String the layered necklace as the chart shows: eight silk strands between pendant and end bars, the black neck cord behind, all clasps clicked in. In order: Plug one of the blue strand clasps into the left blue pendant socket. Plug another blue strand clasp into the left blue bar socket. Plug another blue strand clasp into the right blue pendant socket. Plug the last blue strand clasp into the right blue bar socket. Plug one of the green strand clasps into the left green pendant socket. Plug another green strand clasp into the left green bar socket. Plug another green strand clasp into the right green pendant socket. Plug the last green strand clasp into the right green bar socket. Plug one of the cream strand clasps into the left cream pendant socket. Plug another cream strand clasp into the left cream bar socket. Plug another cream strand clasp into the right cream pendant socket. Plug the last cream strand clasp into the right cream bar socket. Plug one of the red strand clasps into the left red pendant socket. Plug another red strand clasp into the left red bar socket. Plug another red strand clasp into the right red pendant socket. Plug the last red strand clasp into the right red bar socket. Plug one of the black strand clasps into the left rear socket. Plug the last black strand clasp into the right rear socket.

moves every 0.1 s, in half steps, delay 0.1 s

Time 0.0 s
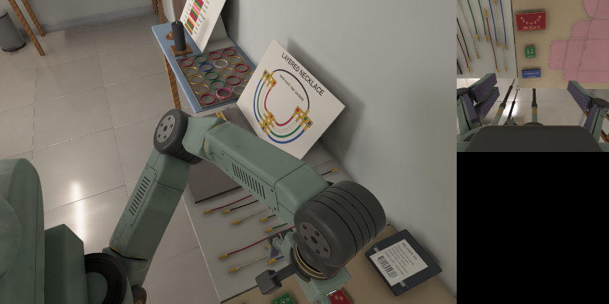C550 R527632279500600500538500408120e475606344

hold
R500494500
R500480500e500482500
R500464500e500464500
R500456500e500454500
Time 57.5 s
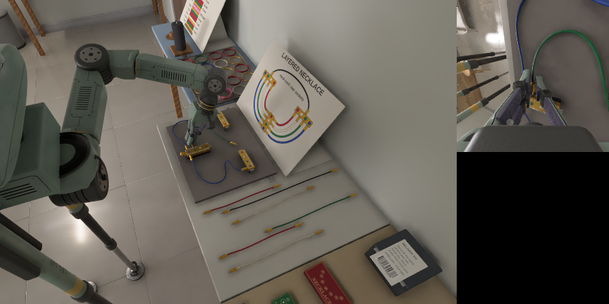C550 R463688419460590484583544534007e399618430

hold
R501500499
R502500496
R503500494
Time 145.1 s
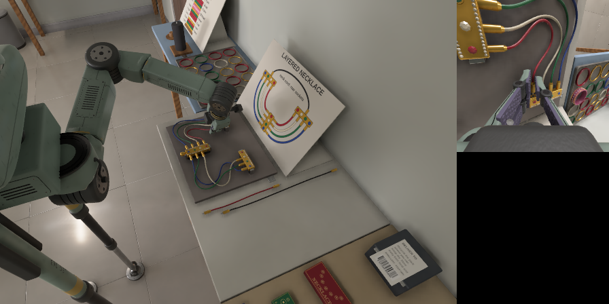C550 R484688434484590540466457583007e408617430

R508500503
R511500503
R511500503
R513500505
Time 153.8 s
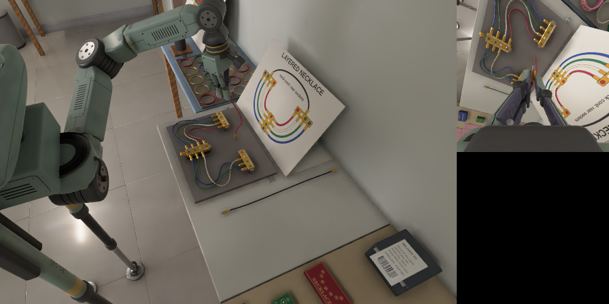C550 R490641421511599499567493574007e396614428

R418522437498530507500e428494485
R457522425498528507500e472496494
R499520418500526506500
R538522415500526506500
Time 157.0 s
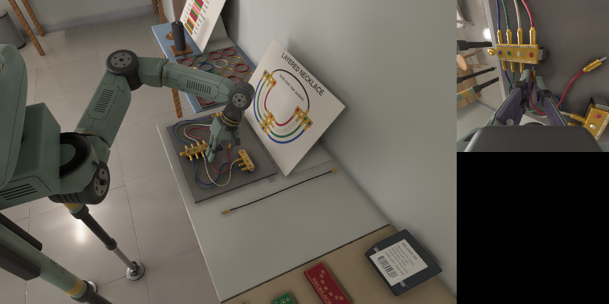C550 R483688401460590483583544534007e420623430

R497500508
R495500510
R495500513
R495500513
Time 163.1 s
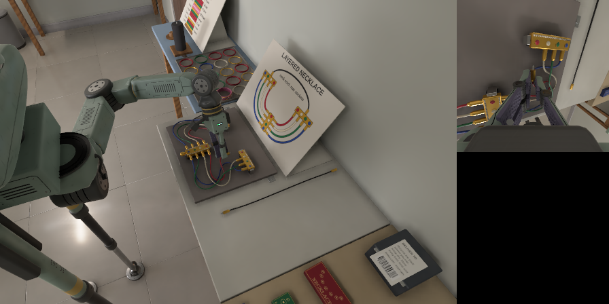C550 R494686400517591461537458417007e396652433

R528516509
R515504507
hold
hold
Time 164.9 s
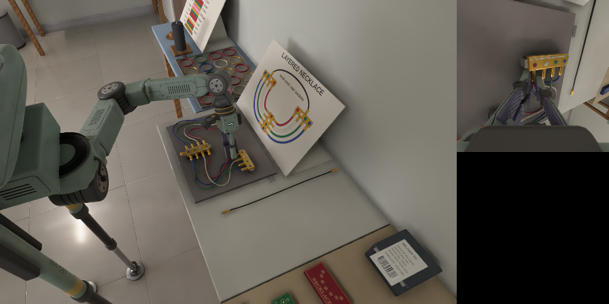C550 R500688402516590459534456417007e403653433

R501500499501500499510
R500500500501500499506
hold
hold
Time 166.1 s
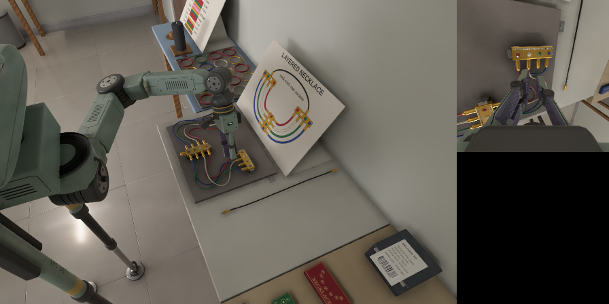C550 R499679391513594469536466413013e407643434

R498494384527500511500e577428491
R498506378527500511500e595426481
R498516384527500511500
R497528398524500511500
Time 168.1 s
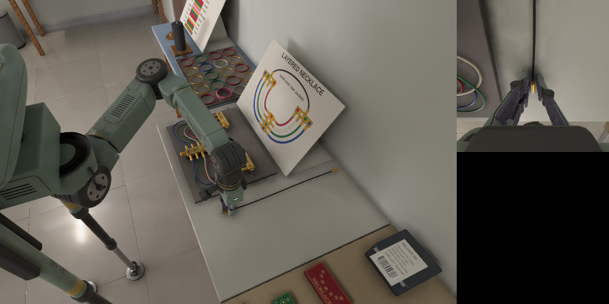C550 R498695352500600500538500408013e443627424

hold
R500502500500500500486
hold
hold
R500500500
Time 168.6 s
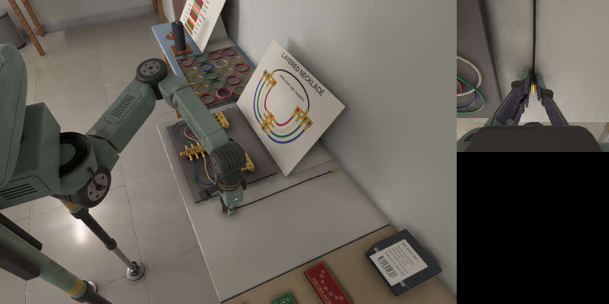C550 R498695352500600500538500408008e443627424

hold
hold
hold
hold
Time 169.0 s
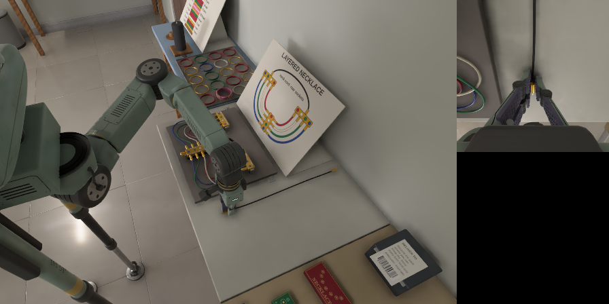C550 R498695352500600500538500408007e443627424

hold
hold
R500480500
R500456500
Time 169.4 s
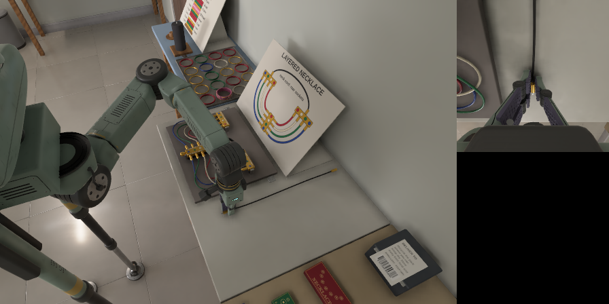C550 R498694352500600500538500408007e443626424

R500422500497500497500
R499400499493500496500
R499378499492500494500
R497372497490500493500
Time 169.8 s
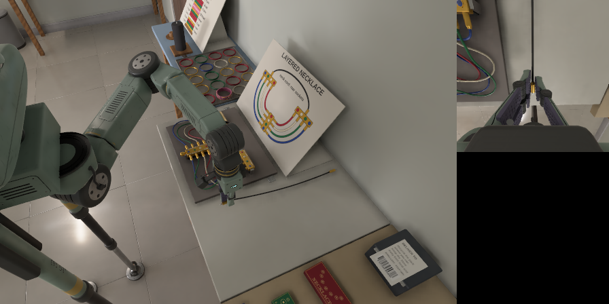C550 R497674352504600496538495408007e438619424

R499366496489500491500
R497364497486500491500
R497364497487500493500
R499368499487500493500e485462490
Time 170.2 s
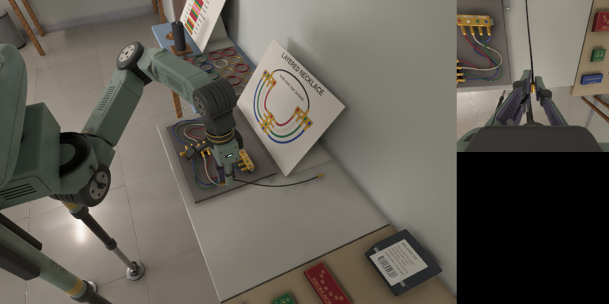C550 R497646351510599488538485409007e433612424

R500368497489500491500e486456485
R500370500489498491500
R504390516490498493500
R515420536496500496500
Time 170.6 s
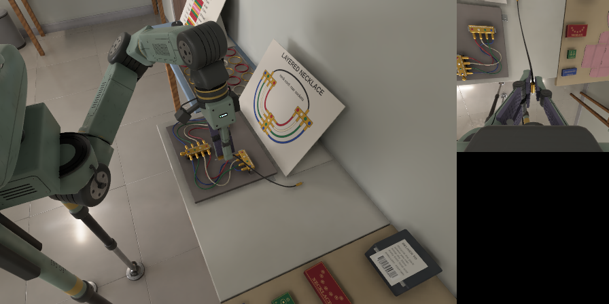C550 R496620352516597480537475410007e431604421

R529460569503500497500
R541490596508500500500
R548514615511498500500
R550524623514498500500e494514508
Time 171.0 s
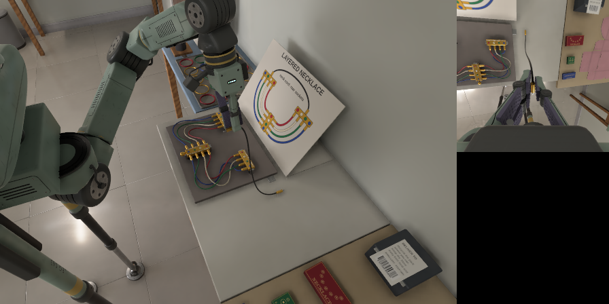C550 R504616370517597484537478410007e431606422

R550530626517498500500e496512507
R547534629517498500500e498514507
R539542628514498500500e494522511
R528552625513500502500e481510509
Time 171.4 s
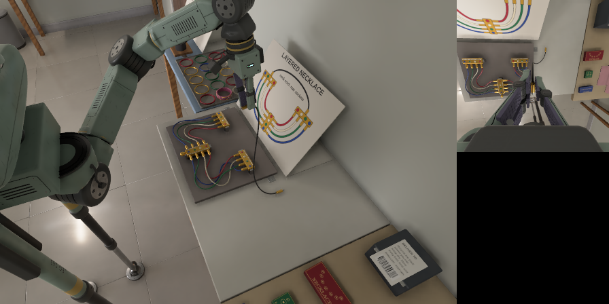C550 R513622395516598493538487408007e430609424

R512564623510500505500e471506511
R498572615507500507500
R486582610504500510500
R479590608505500511500
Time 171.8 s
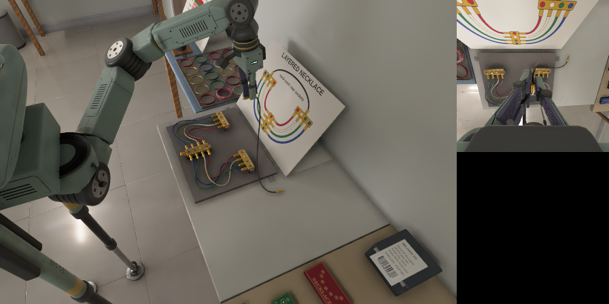C550 R514637419511599497538493408007e425613426

R476590603504500513500e476532515
R473590600503500511500e476514509
R476588594504500510500e483516508
R479588586504500510500
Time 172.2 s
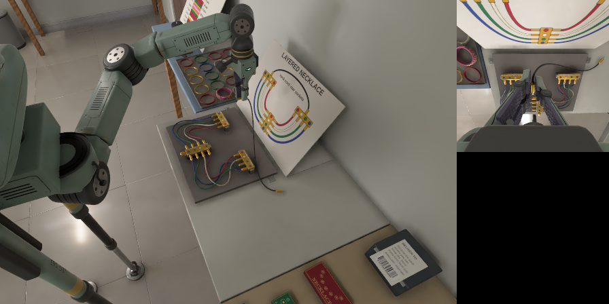C550 R509655440503600499538498408007e421618429

R485592572
R491594555
R496596537
R499594523
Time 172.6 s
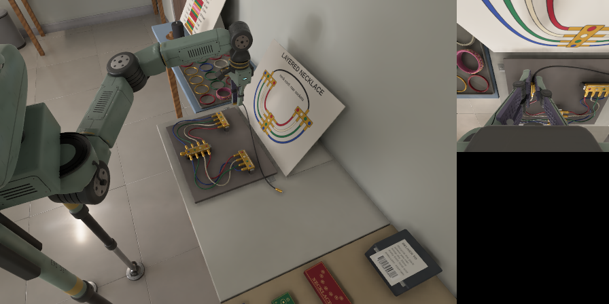C550 R507674452499600500538500408007e420628431

R494580508
R486556500
R478534494
R476516492
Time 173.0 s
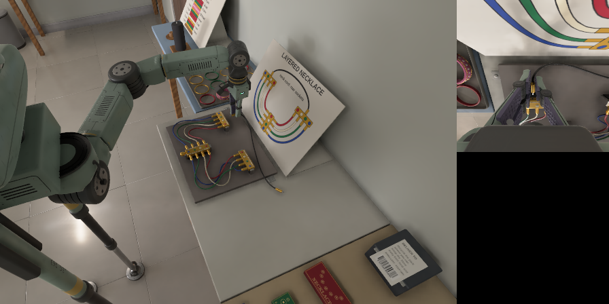C550 R504687453500600500538500408007e417634433

R485506492
R493502496
hold
hold
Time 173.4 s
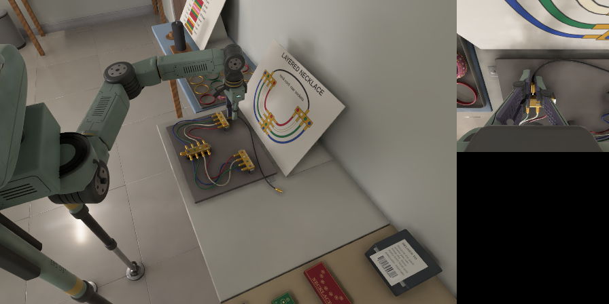C550 R502688452500600500538500408007e414634433

hold
hold
R497500500
R496500498
R493500498
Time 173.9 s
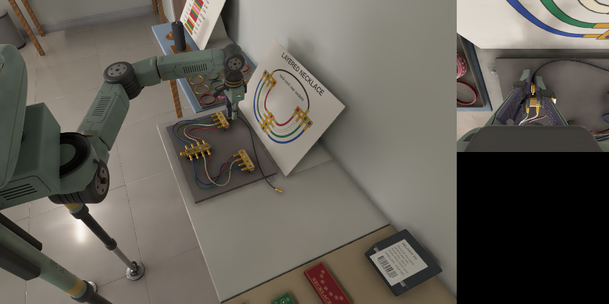C550 R502688452500600500538500408007e414634433

R492500497
R490500495
R487500495
R486500494
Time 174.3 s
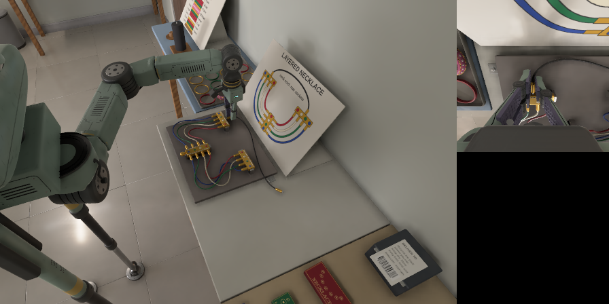C550 R501688451501600501538500408007e412634433

R486500494
R486500494
hold
hold
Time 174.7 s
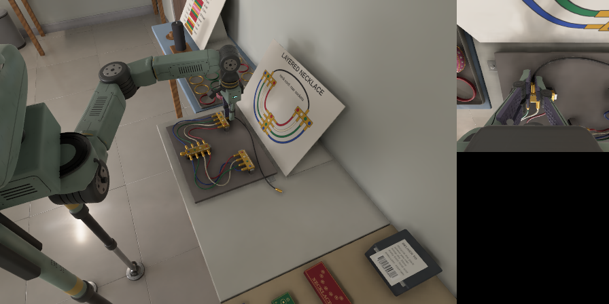C550 R499688451501600501538500408007e410634433

R496500498
R500500500499500501510
R500500500499500501506
hold
hold
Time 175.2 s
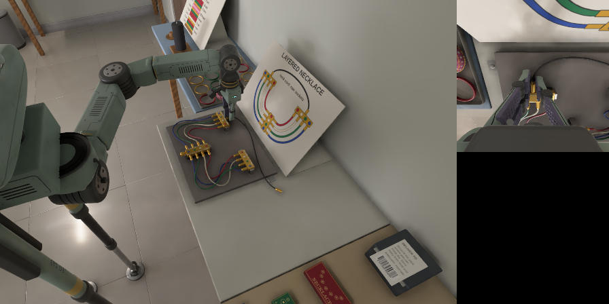C550 R499688451501600500538500408014e411635433

R500498500
R501482499
R504466493500496500500
R512460472500480500500
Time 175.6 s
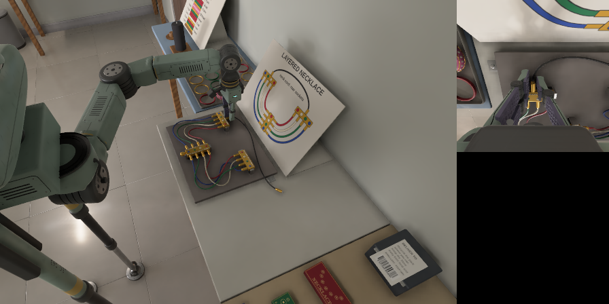C550 R500686450500600500538500408013e411633433

R523466448501460501503
R535472423500440500500
R542482411500430500505
R544490406500424500500
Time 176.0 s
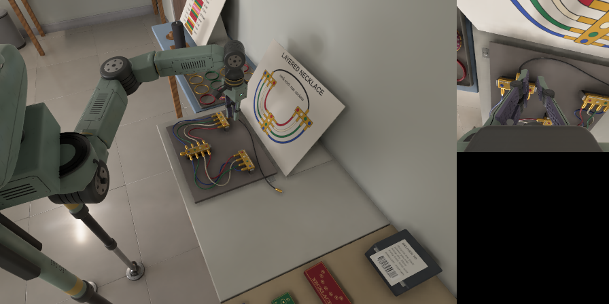C550 R505679439500600500565500424018e416628432

R547496401500422500500
R545500402500422500500
R545500402499422499503
R545500402499420499500
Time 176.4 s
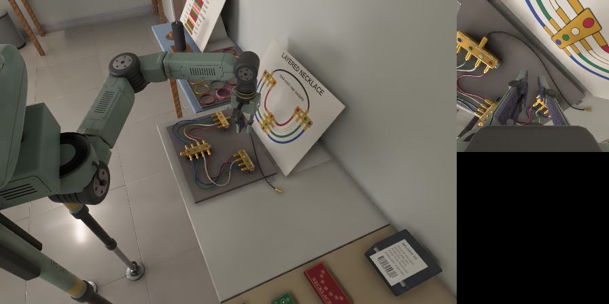C550 R514678418500600501595500470019e426624429

R542500405500422500500
R544500401500422500500
R544502404499424499503
R545506402499422499500
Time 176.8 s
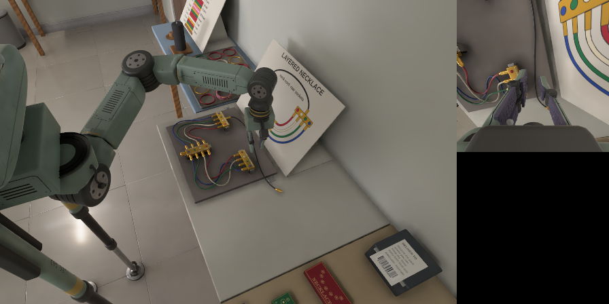C550 R523678398500600501597500524022e439620424

R545514405499422499500
R541526412499426499500
R535536423500430500500
R526534443500444500500
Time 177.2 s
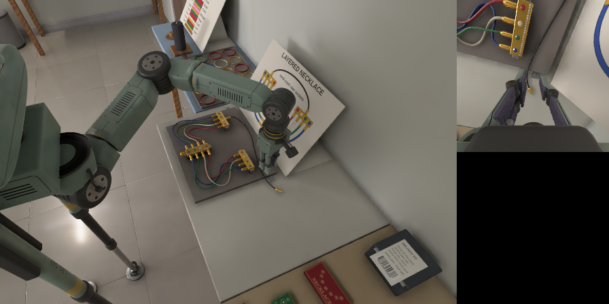C550 R532682379500600500570500571024e452619417

R518526461499462499500
R508514482499482499500
hold
hold
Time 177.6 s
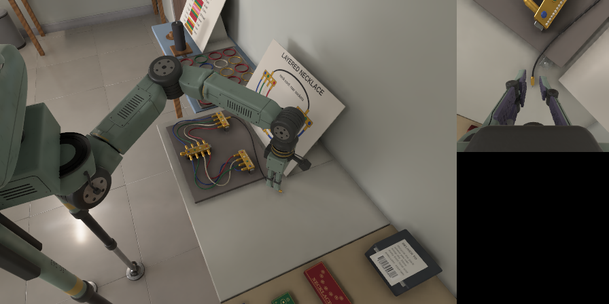C550 R535687372500600500552500586024e456620415

R500500500
R500502500
R501514499
R504528499
R504534499
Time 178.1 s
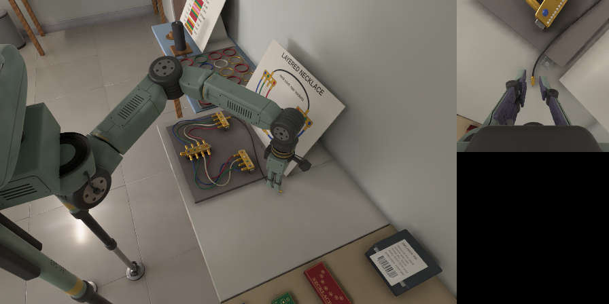C550 R535689372500600500552500585025e456621415

R501532499501502499500
R501524499
R500518500
hold
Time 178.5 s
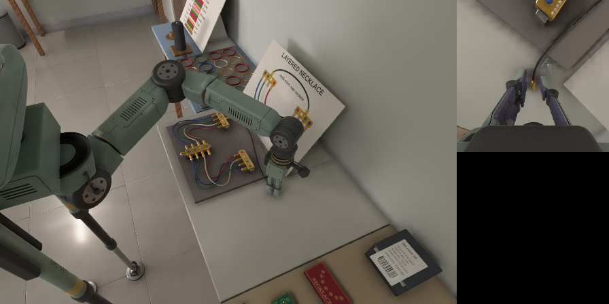C550 R535695371500600500553500585024e457623415

hold
hold
R500502500500500500475
hold
hold
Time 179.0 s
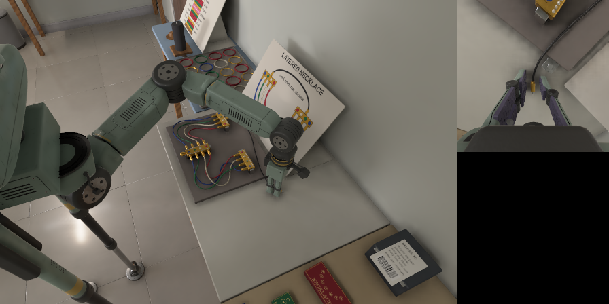C550 R535695371500600500553500585021e457624415

hold
hold
hold
hold
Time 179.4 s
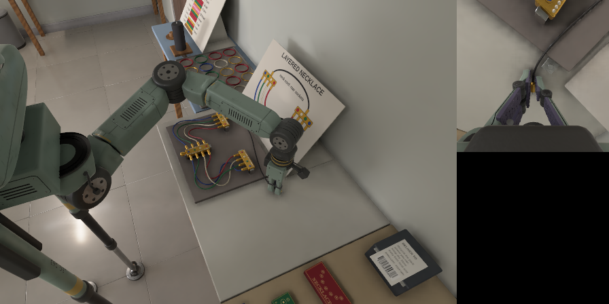C550 R535695371500600500553500585007e457624415

R500500500
hold
hold
hold
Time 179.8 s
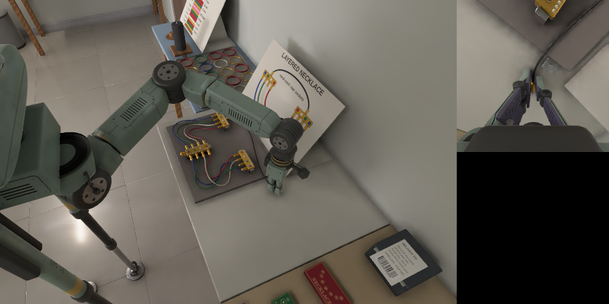C550 R535695371500600500553500585007e457624415

hold
R498482504500504500500
R498464510500514500500
R498452518500538500500
R498452524499564501500
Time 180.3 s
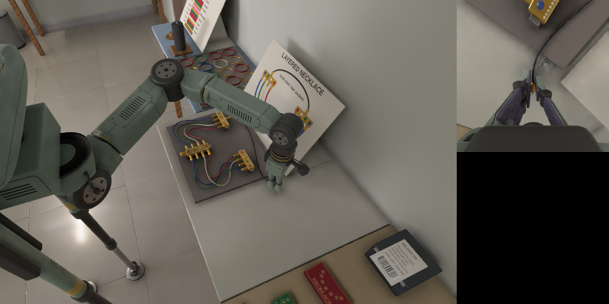C550 R535689373501600500563499578007e455621416

R496452528500578503500
R495454530500580500500
R495458535500582500500
R492464541500580500500
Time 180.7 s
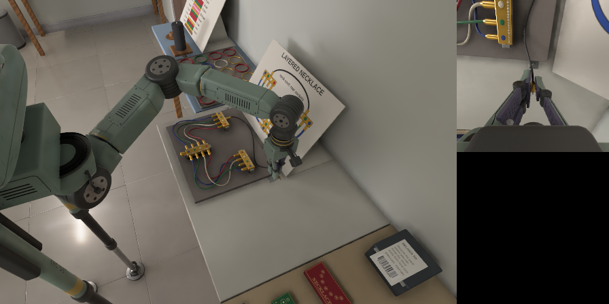C550 R534680380500600500595500532007e452620418

R492474546501580501500
R490484551500580500500
R489494555500582500500
R487502553500582500500
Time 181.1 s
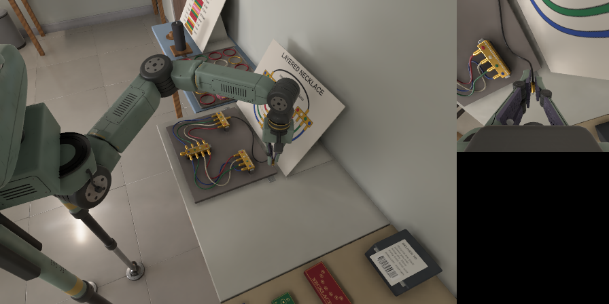C550 R532676390500600499597500475007e447622421

R486508552501582501500
R486516549501580501500
R488528542500580500500
R488538528500574500500
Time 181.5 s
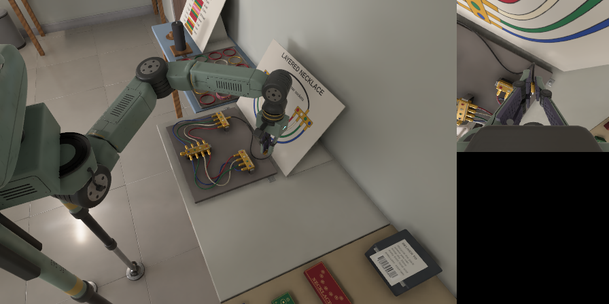C550 R530679400500600500567500426007e443627424

R484544515500560500500
R477542505500546500500
R472530496500526500500
R473516492
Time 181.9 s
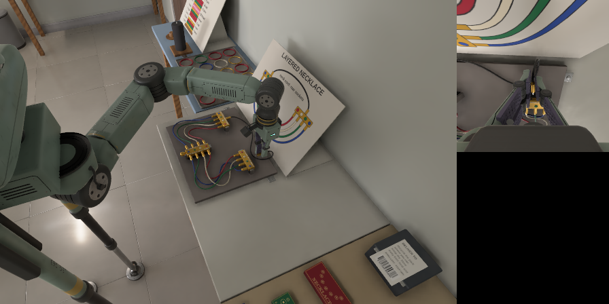C550 R525687402500600500539500408007e438632427

R483506494
hold
hold
hold
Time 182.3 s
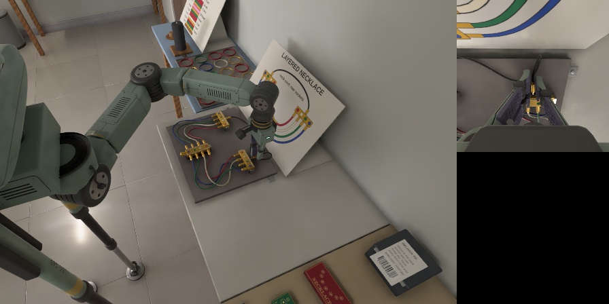C550 R523688401500600500538500408007e437632428

R499500499
R497500497
R494500497
R492498497
R490498495
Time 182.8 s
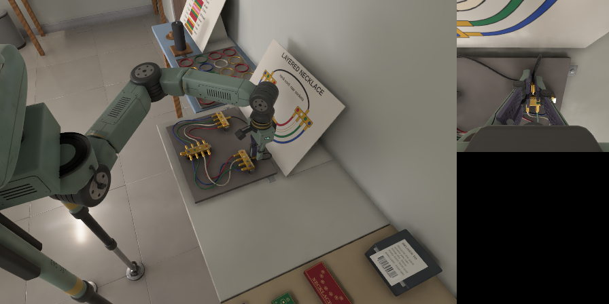C550 R522688401500600500538500408007e436632428

R489500494
R487500493
R485500492
R486500494
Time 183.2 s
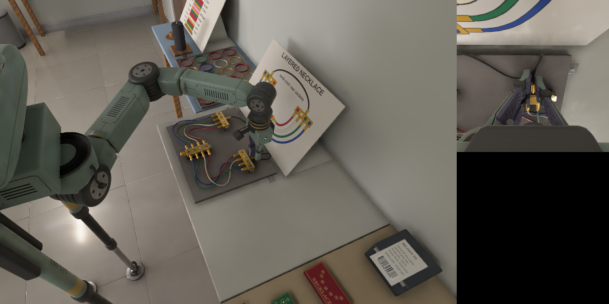C550 R521688400501600500538500408007e435632428

hold
hold
R497500497
R499500499500500503510
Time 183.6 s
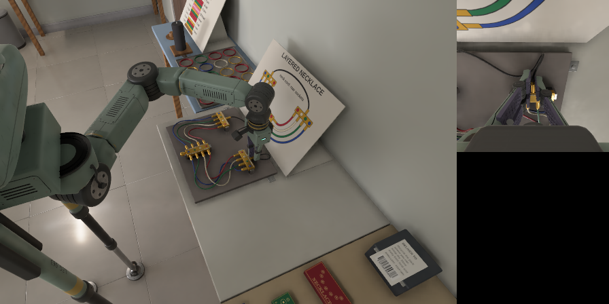C550 R520688400501600500539500408007e434632428

R499500499500500503506
hold
hold
hold
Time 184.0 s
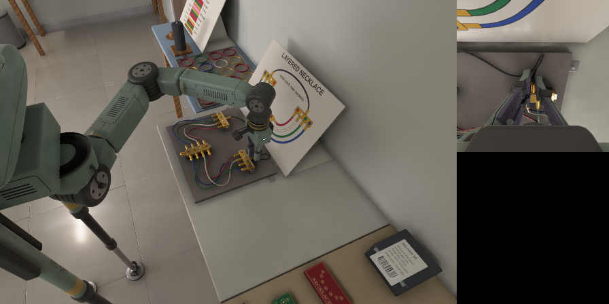C550 R520688400500600500538500408007e435632428

hold
R500500500
hold
R500496500
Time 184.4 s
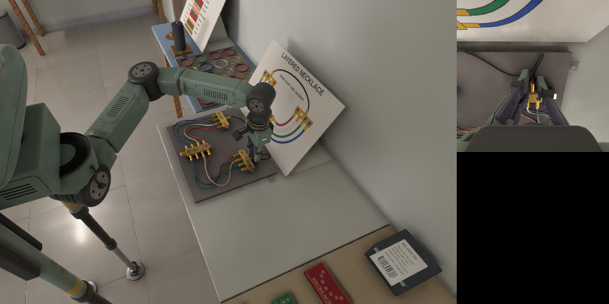C550 R520688400499600500538500408013e435632428

R500480500
R499458499
R489440497
R476428495500500500508
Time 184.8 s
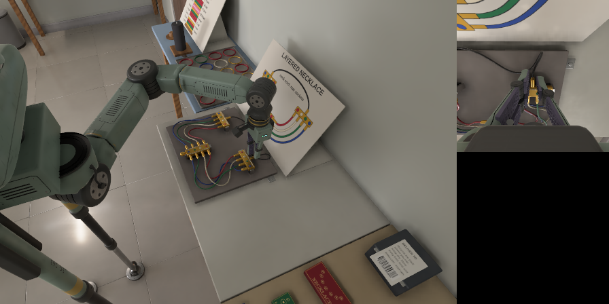C550 R519681399500600500538500408013e434628428

R449422490
R425422488500500500520
R411428488
R406430487500500500521
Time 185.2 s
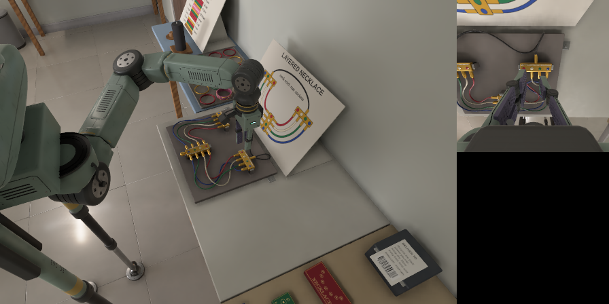C550 R506665397500600500539500408032e423621429

R403432487
R401432486499500501540
R406434487497500503540e417460491
R414442488497500503540e418448481
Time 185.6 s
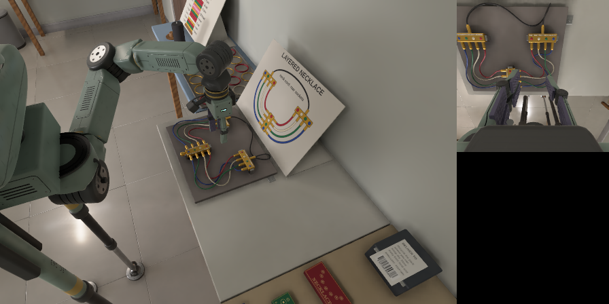C550 R486651395501600500538500408055e406614429

R434454491500500503540e435458481
R455468493500500503540
R477484497499500501540
R492496500499500501539
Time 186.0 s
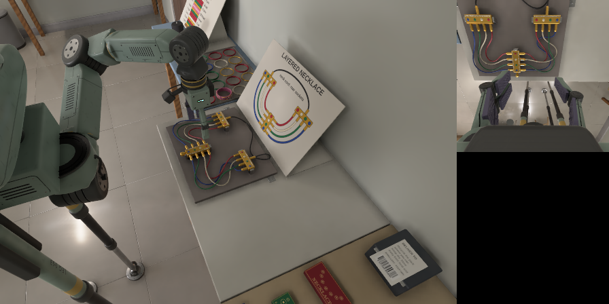C550 R476644393501600500539500408090e396609427

hold
hold
R501500499
hold
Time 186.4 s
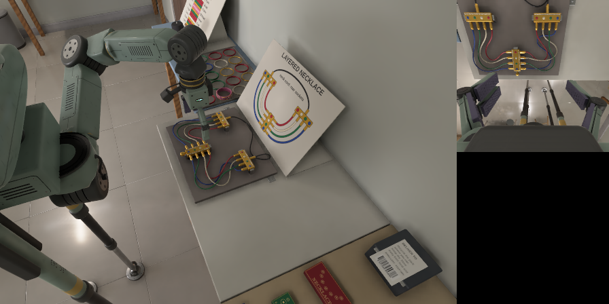C550 R476644393500600500538500408120e396609427

hold
hold
hold
hold
